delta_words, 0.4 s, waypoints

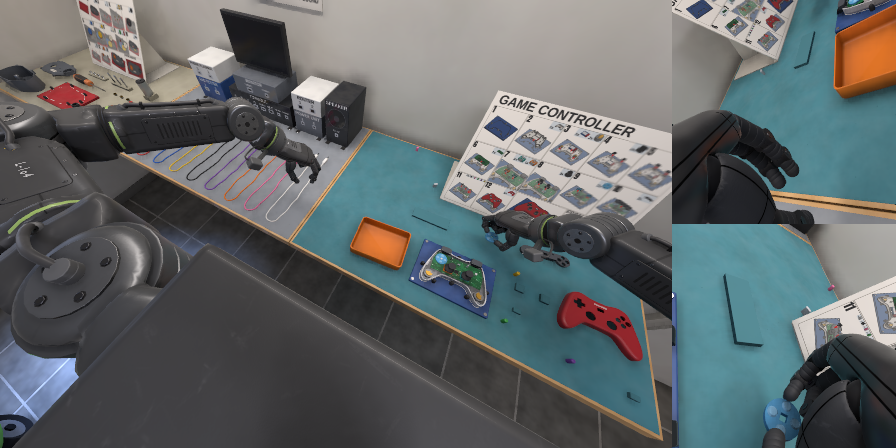R 396 510 268, 1 100 0, -31 0 95, 14, tips 14 20 90, 14 57 92, 5 37 59, -8 34 53, -17 33 47. L -84 443 408, 0 100 0, -98 0 -19, 25, tips 12 -20 105, 20 -58 105, 5 -58 105, -8 -34 55, -18 -33 50. Base. Head 29 59. Camera 566, 0 86 52, 100 0 0

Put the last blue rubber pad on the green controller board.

R left 40 up 23 near 68 ccw 30 close 3t500501500i500497499m500500500r500500500l500500500 L right 0 tipaway 0t500501500m500500500r500500499l500499499 B500500500
